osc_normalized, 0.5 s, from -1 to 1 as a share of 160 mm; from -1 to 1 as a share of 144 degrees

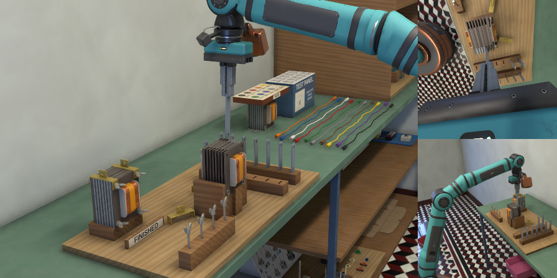R 801 111 316, 0 5 -100, 99 15 1, 3. Base. Camera -61 1214 653, 61 -73 -31, -77 -64 -3

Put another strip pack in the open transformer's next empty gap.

[-0.005, 0.021, -0.272, 0.000, 0.000, 0.000, 1.00, 0.000, 0.000, 0.000]
